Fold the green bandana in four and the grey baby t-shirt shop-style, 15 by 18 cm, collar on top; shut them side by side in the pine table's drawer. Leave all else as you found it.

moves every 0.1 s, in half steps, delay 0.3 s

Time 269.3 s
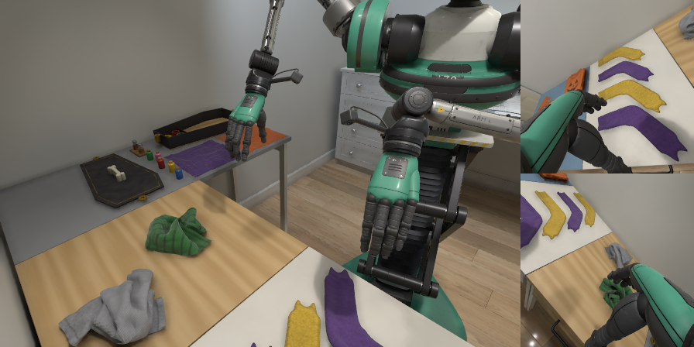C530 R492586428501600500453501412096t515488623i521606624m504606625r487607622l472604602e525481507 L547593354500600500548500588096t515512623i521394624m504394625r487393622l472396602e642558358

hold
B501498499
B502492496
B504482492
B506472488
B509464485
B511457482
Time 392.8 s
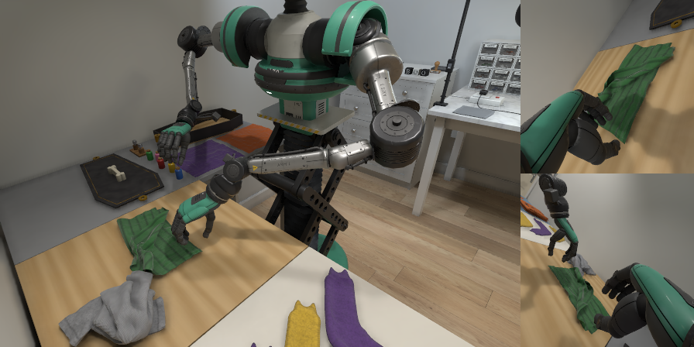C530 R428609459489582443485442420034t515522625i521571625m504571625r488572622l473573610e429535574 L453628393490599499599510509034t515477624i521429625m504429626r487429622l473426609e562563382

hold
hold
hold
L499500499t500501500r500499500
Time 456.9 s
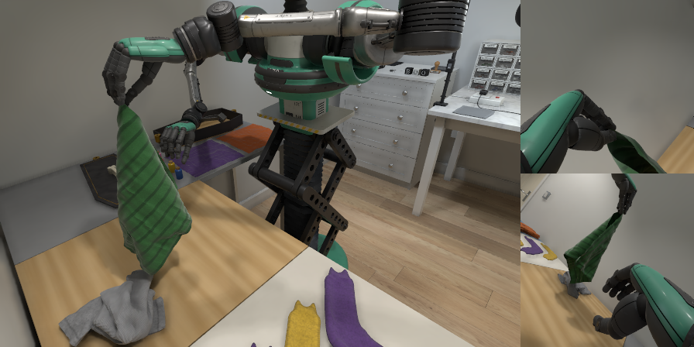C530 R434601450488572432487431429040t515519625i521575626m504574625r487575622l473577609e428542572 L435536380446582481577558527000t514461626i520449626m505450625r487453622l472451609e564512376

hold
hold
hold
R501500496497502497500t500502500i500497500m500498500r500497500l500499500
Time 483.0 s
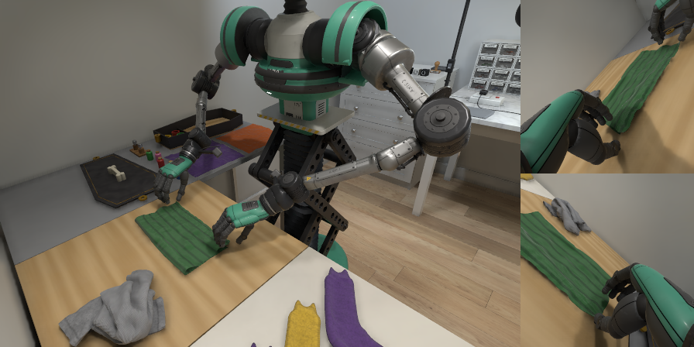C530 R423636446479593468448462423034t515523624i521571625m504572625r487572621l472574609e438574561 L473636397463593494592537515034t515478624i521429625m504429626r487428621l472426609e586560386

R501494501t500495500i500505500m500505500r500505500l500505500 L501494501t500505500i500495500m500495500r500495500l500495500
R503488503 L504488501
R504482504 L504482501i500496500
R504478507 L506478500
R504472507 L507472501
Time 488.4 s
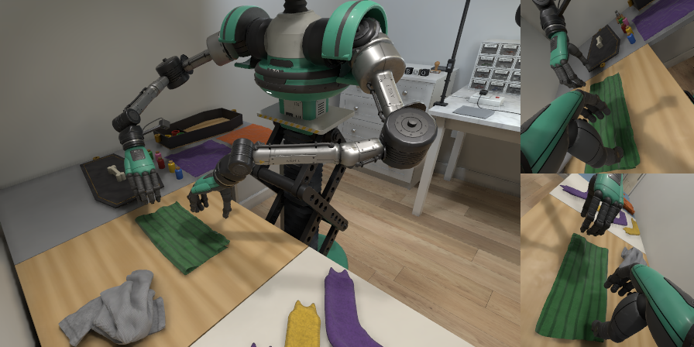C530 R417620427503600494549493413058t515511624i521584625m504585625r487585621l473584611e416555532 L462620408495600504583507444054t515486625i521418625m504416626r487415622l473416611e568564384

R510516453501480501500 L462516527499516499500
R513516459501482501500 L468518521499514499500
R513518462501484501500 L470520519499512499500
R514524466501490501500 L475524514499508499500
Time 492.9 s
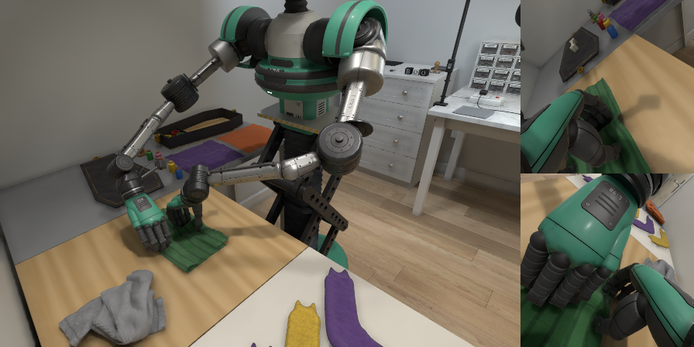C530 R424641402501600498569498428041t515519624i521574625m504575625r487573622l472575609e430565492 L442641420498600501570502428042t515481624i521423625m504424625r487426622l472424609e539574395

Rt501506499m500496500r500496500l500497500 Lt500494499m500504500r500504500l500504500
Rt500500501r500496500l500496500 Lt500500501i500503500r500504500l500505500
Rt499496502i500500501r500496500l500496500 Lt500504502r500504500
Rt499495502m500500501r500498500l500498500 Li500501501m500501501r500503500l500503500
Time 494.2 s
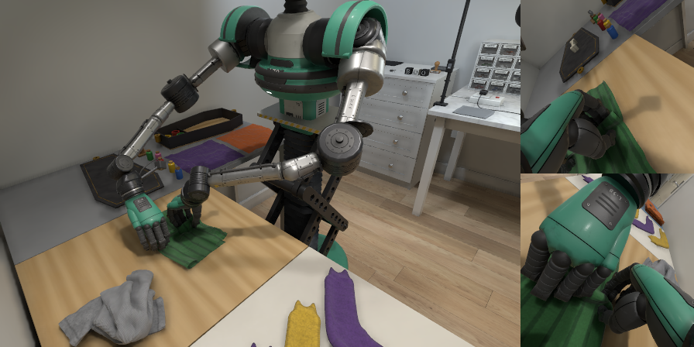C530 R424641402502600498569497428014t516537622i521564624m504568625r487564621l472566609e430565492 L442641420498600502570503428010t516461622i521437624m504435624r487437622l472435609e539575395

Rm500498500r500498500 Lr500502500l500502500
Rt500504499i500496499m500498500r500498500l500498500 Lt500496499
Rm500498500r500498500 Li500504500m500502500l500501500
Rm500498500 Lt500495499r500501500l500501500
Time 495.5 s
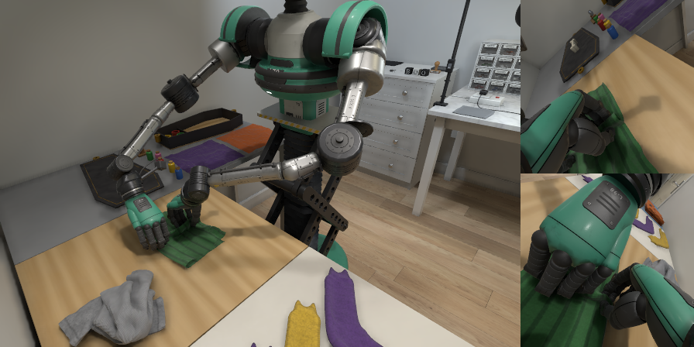C530 R425641402502600498569497428001t516544621i520560624m504562624r487559621l473561609e430565492 L442641420498600502570503428000t516456621i521441624m504441624r488444622l472442609e539575395

hold
Rm500498500 L503506500
hold
Rl500499500
hold
R499502501r500499500 L503504500
R499498501 L503498500
R499490501m500498499 L503490500
R499480501t500507497i500493498 L501480499
R499470501 L500472500i499507498
R500466500 L499466501
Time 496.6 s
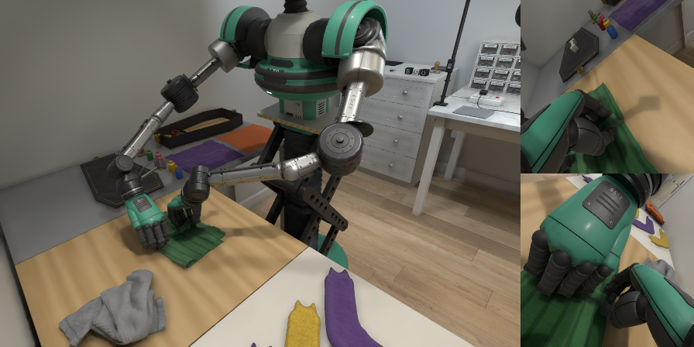C530 R424641402502600498569497428001t516545621i520560624m504562624r487558621l473560609e430565492 L443641420498600502570503428000t516456621i521441624m504442624r488444622l472442609e539575395

R499464501 L496462504l500501500
R496464504 L494462506e496482487
R493462507 L493462507
R490462510m500498500 L492464509
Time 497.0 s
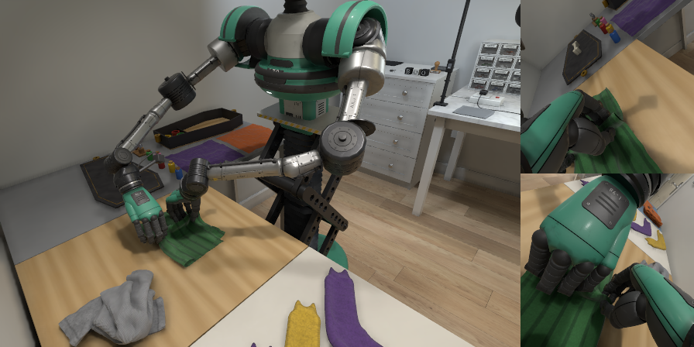C530 R424635402502600498569497428000t516545621i521559624m504561624r487558621l473560609e427563494 L442635420498600502570502428000t516456621i521441624m504442624r488444622l472442609e540573393

R490464510 L492466511
R492466511 L492466511
R492468511i500493498l500499500 L489466511
R487468513 L487468513
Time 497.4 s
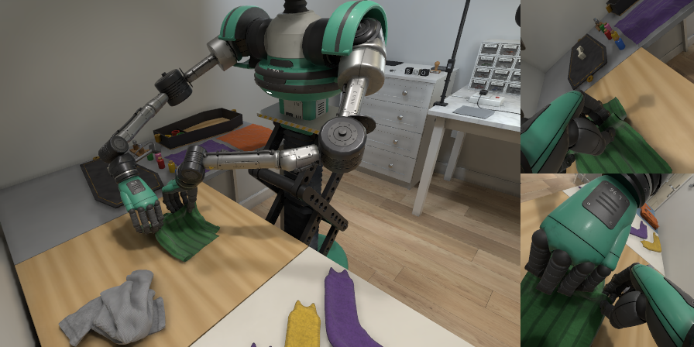C530 R423628404502600498569497428000t516545621i521559624m504560624r487558621l473560609e424561498 L441628421498600502570502428000t516456622i521441624m504442624r488444622l472443609e539570391

R486468514r500499500e485482516 L485468516
R483468517 L483468517
R483470520 L482470518
R483472520 L482472518
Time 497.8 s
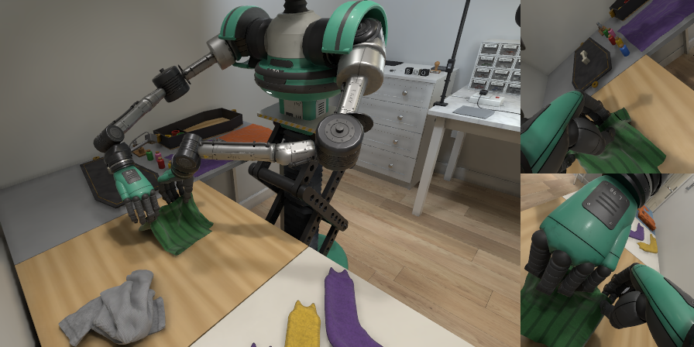C530 R420621406502600498569497428000t516545621i521559625m504560624r487557621l472559609e421559501 L439621424499600502570502428000t516456622i521441624m504442624r488444622l472443609e537568391

R482472518 L482472518
R482474518 L483474520
R480476520 L483476520
R482478521 L480476523
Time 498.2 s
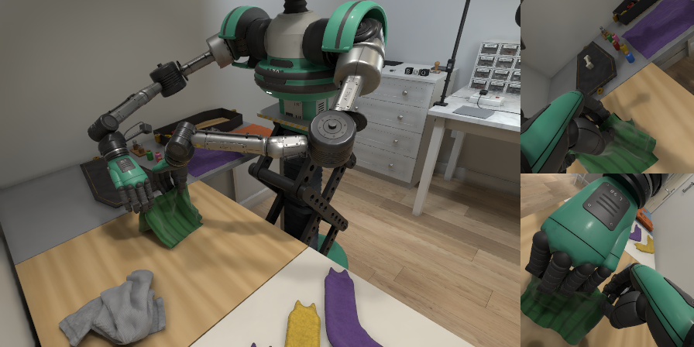C530 R417615410502600498569497428000t516545621i521559625m504560624r487557621l472559609e419555505 L435615427499600502570502428000t516456622i521441624m504442624r488444622l472443609e533566391

R479478521 L479476521
R480478523 L477478523
R479478524 L479480521
R477478523 L479480524
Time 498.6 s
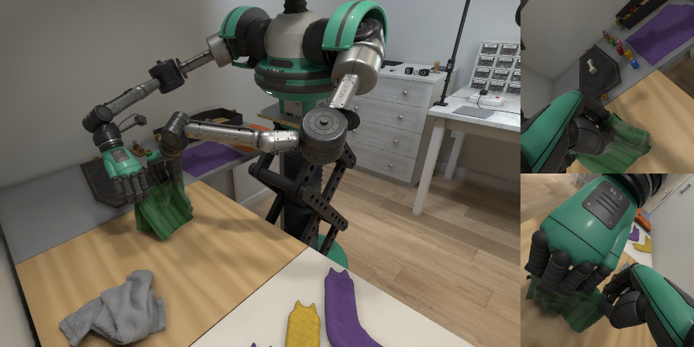C530 R413611414502600498569497428000t516545621i521559625m504560624r487557621l472559609e417554509 L431610432499600502570502428000t516456622i521441624m504442624r488444622l472443609e529565392

R476480524 L478482526
R476484524 L476484524
R478486526 L476486524
R478488526e494488517 L476486524
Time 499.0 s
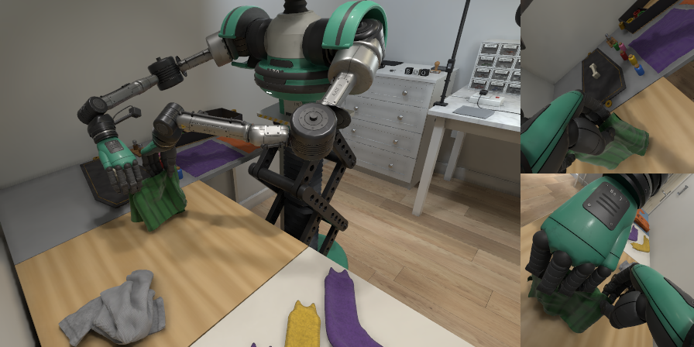C530 R409606419502600498569497428000t516545621i521559625m504560624r487557621l472559609e415552513 L427606436499600502570502428000t516456622i521441624m504442624r488444622l472443609e524563395

R476488524e494488517 L476488527
R475490526e496490516 L476490527
R476494527e496496516 L476492527
R476492527e496494516 L475492526
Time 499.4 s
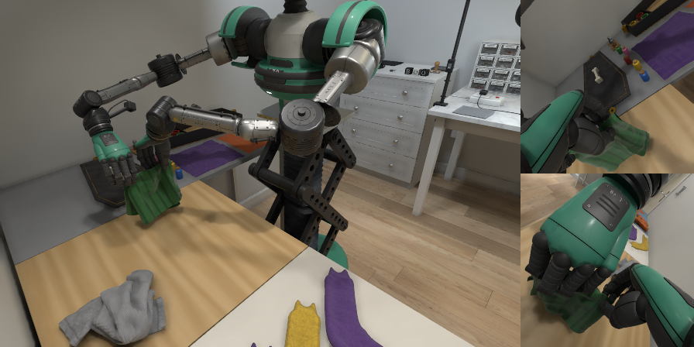C530 R404604424502600498569497428000t516545621i521559625m504560624r487557621l472559609e414550516 L422604441499600502570502428000t516456622i521441624m504442624r488444622l472443609e518562398

R476494527 L476494524
R477494523 L477494523
R482496518 L483496520
R487498513 L487498516
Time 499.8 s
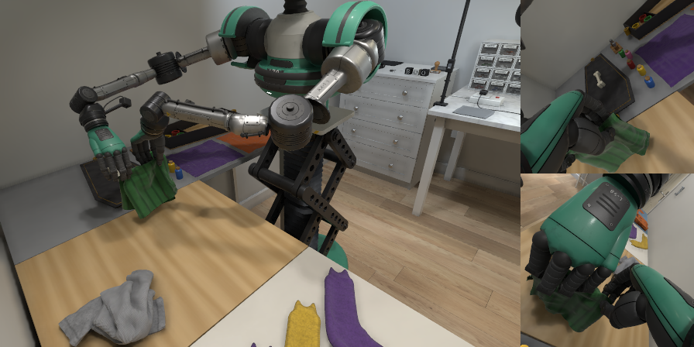C530 R399602429502600498569497428000t516545621i521559625m504560624r487557621l472559609e413549520 L417602446499600502570502428000t516456622i521441624m504442624r488444622l472443609e513560402

R493498507 L493498507
hold
L500500500
hold
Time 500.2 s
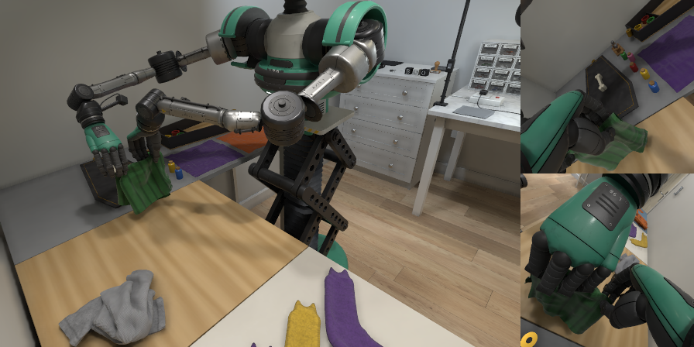C530 R395602432502600498569497428000t516545621i521559625m504560624r487557621l472559609e413548522 L413602450499600502570502428000t516456622i521441624m504442624r488444622l472443609e509559406

hold
hold
hold
hold
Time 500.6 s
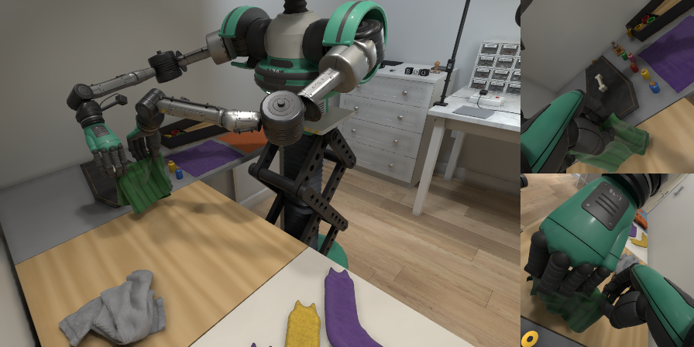C530 R395602432502600498569497428000t516545621i521559625m504560624r487557621l472559609e413548522 L413602450499600502570502428000t516456622i521441624m504442624r488444622l472443609e509559406

hold
hold
hold
hold
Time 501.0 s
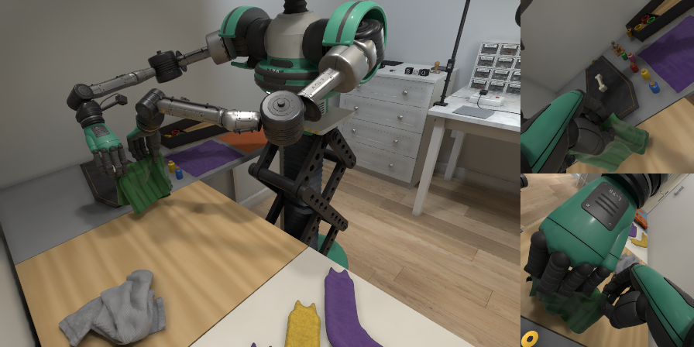C530 R395602432502600498569497428000t516545621i521559625m504560624r487557621l472559609e413548522 L413602450499600502570502428000t516456622i521441624m504442624r488444622l472443609e509559406

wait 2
R501504501503500503500 L501504499503500503500
R501508501506500506500 L501508499507500507500
R501514499509500508500 L501516499513500513500e523520489
R501518499513500513500 L501520499517500517500
R503524497516500515500 L503524497520500520500
R504526496518500518500 L506528497523500523500
R508526491518500518500 L511528491523500523500
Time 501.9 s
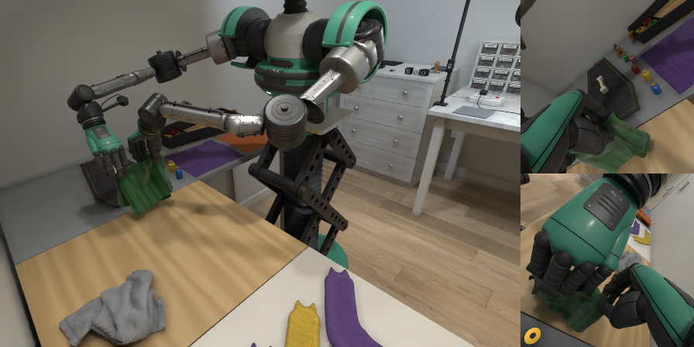C530 R395603433499600502569502428000t516545621i521559625m504560624r487557621l472559609e413548521 L413603450494600506569509428000t516456622i521441624m504442624r488444622l472443609e511561405

R514524486516500515500t501508497 L515526484521500521500
R520520480513500513500 L520522480518500518500
R523518477511500511500 L523520477516500515500
R524514476510500510500 L524518476513500513500
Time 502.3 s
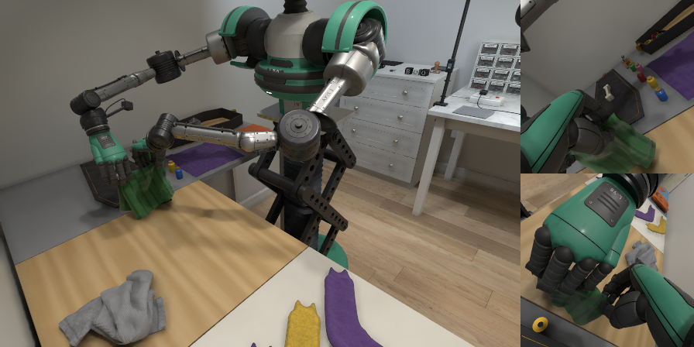C530 R395608432487598514568519429000t516545621i521559625m504560624r487557621l472559609e413547517 L414608450480596521567529431000t516456622i521441624m504442624r488444622l472443609e519570404

R524514476507500507500 L524514476511500511500
R524514476506500506500 L524514476510500507500
R523514477506500506500 L523516477509502506500
R521516479506500506500 L521518479507502507500
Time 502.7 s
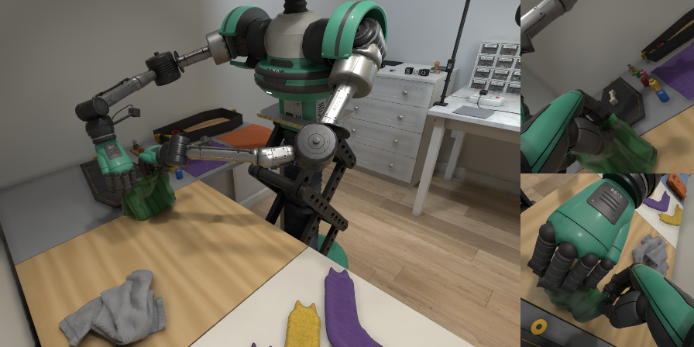C530 R399612428479595522566530431000t516545621i521559625m504560624r487557621l472559609e414548511 L417612446469590531563544436000t516456622i521441624m504442624r488444622l472443609e528578404

R521518479e507500473 L521520482506500506500
R520520480501500504500 L523520480506500506500
R520520480503500506500 L520520480506500506500
R520522480504500504500 L518524482504500504500
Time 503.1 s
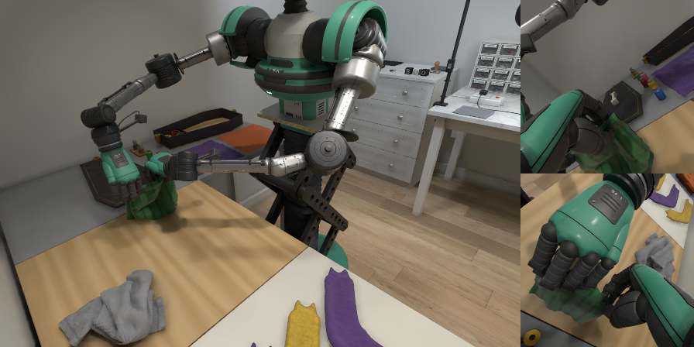C530 R404615424475593526565536433000t516545621i521559625m504560624r487557621l472559609e416549505 L422615441465586537560551438000t516456622i521441624m504442624r488444622l472443609e534582405

R518524482504500504500 L518524482504500504500
R517524483503500503500 L518526482504500504500
R517524483503500503500 L518524482506500506500
R515524484504500504500 L517526483506500506500
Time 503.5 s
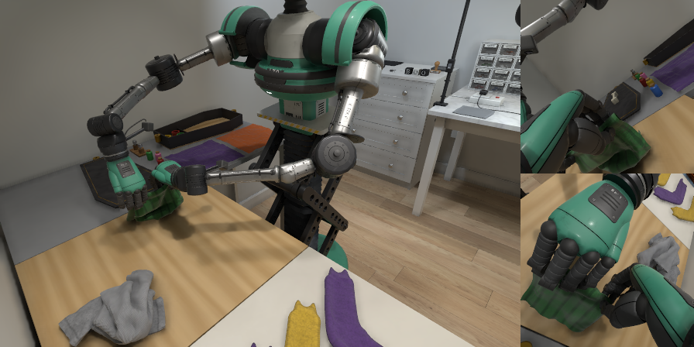C530 R408620420473592528564539434000t516545621i521559625m504560624r487557621l472559609e418549500 L426620437461583540558556440000t516456622i521441624m504442624r488444622l472443609e538584406

R517526483 L515526484504500504500
R515528484503500503500 L515528487503500503500
R515528484503500503500 L514526486503500503500
R514528486503498503500 L514528486504500501500
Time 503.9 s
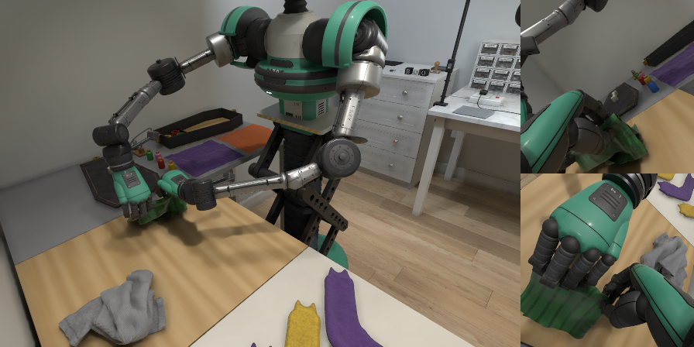C530 R411624416471591531563542435000t516545621i521559625m504560624r487557621l472559609e421551495 L429625434458580543556560442000t516456622i521441624m504442624r488444622l472443609e541587408

R514526486501498504500 L514528486503500503500
R513528487501500504500 L514528486503500503500
R515528487503500503500 L514528489503500503500
R514526489504500504500 L511526489504500504500
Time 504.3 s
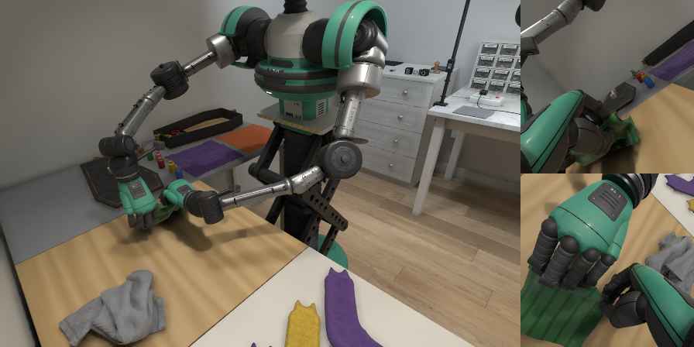C530 R414630413469589532562545436000t516545621i521559625m504560624r487557621l472559609e425554490 L432630431457578545554562444000t516456622i521441624m504442624r488444622l472443609e542589409

R511520489504500504500 L511522489504500504500
R508516491 L508516491
R506512494501500501500 L506512494501500501500
hold
